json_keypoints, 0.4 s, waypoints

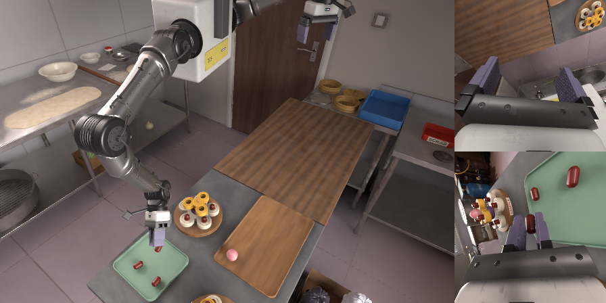R 155 -596 905, 36 -68 -64, -74 21 -64, 19. L 448 -8 1462, 0 -2 -100, -68 -74 2, 94. Base. Camera 563 -977 1740, -30 71 -64, 91 41 3
{"right": {"points": [112.0, -514.5, 981.8, 169.2, -600.5, 917.7, 140.8, -592.2, 892.9]}, "left": {"points": [448.4, -5.0, 1581.9, 409.9, -49.9, 1462.9, 487.0, 34.1, 1461.0]}, "base": [0.0, 0.0, 0.000]}

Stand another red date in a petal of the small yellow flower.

{"right": {"points": [87.8, -467.8, 1020.1, 158.5, -529.4, 943.1, 143.6, -506.6, 919.5]}, "left": {"points": [448.4, -5.0, 1582.1, 410.0, -49.8, 1463.0, 487.1, 34.2, 1461.2]}, "base": [-0.2, 0.0, 0.000]}
